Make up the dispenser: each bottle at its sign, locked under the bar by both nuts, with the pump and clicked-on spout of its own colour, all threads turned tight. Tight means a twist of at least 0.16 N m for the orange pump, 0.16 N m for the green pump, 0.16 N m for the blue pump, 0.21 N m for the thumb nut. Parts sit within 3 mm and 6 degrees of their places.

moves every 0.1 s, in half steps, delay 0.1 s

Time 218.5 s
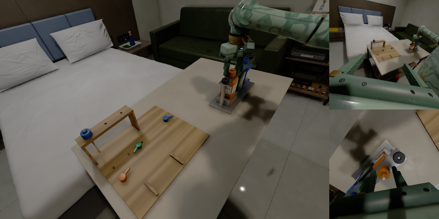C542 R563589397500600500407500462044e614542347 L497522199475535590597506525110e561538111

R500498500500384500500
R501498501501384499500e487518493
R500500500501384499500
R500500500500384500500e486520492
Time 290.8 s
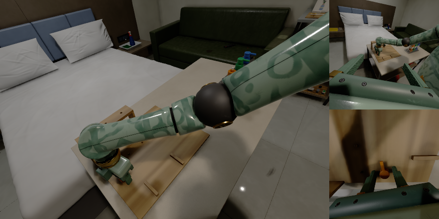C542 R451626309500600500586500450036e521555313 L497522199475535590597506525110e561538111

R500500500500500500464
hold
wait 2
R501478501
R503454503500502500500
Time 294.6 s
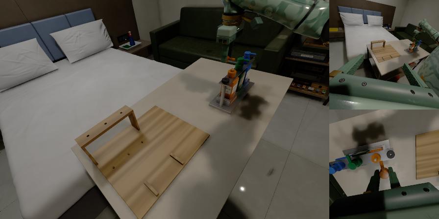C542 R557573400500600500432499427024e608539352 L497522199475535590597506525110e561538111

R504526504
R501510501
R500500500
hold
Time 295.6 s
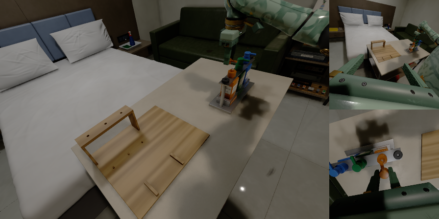C542 R559577401500600500432500427024e608542350 L497522199475535590597506525110e561538111

R508504491
R508504491499500499500
R508504494
R508502494
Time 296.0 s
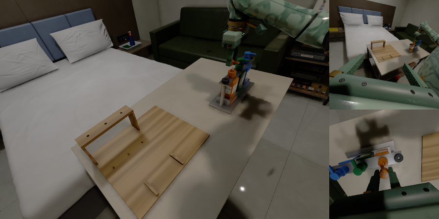C542 R561578399500600500432500427024e609543349 L497522199475535590597506525110e561538111

R508502494501500499500
R508502491
R507504493
R507506495
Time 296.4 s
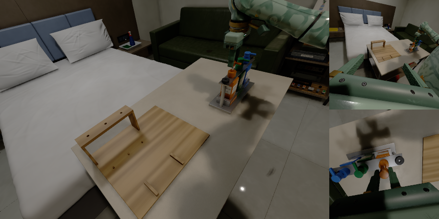C542 R562579398501600500432501427024e611543348 L497522199475535590597506525110e561538111

R506506497
R503506497
R501506499
R500508500
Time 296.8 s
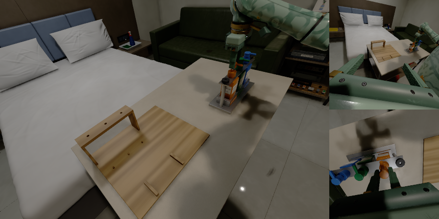C542 R563580397501600500432501427024e611544347 L497522199475535590597506525110e561538111

R500508500
R500508500
R500508500e503498500
R500508500e506494503
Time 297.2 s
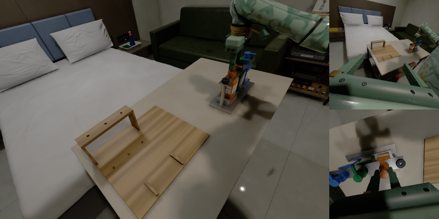C542 R563582397501600500432501427024e611545346 L497522199475535590597506525110e561538111

R500506500e504496501
R501508499
R500510500
R500514500
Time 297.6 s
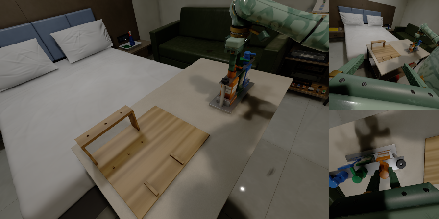C542 R563583397501600500432501426024e612544346 L497522199475535590597506525110e561538111

R501516501
R503520500
R503524500
R500502503
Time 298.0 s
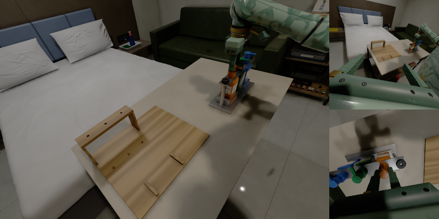C542 R563583397501600501432501426024e611545346 L497522198475535590597506525110e561538111

hold
hold
hold
hold
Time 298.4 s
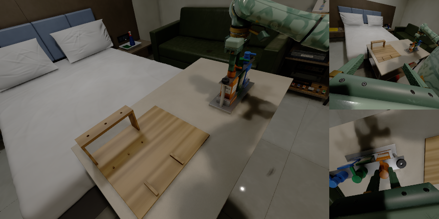C542 R563583397501600500432501426024e612544347 L497522199475535590597506525110e561538111

hold
R501496499
R500494497
hold
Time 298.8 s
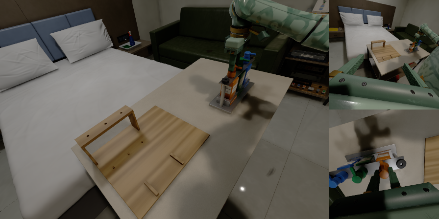C542 R563583397501600500432501426024e612544347 L497522199475535590597506525110e561538111

hold
R500494500
hold
R500498500
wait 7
R500500500500500500514
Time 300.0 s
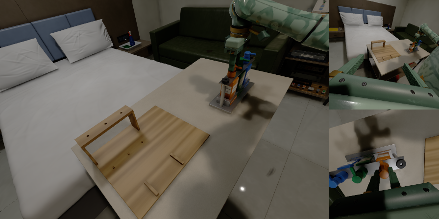C542 R563583397501600500432501427024e612544347 L497522199475535590597506525110e561538111

hold
hold
R501484499
R501458499
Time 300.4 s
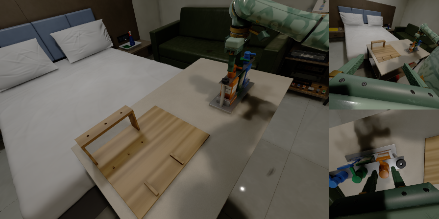C542 R563582397501600500432501427038e612543347 L497522199475535590597506525110e561538111

R500446503507500501500
R500450508520500502500e513494495
R499460513531500504500
R498466520537500504500
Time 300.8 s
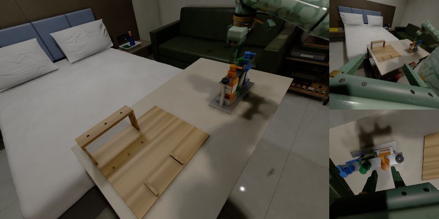C542 R563571399500599513432509427038e615540347 L497522199475535590597506525110e561538111

R497468524540500504500
R497468527540500504500
R495464541531500504500e477532490
R494456563519500503500e467504521
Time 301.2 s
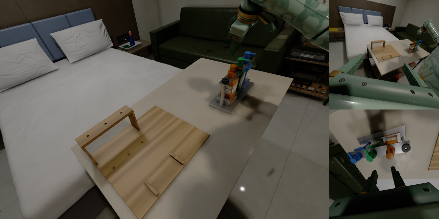C542 R562565405497592538432526432038e613548342 L497522199475535590597506525110e561538111

R492456571509498502500e468484538
R493468561e472480537
R495482538
R499490516
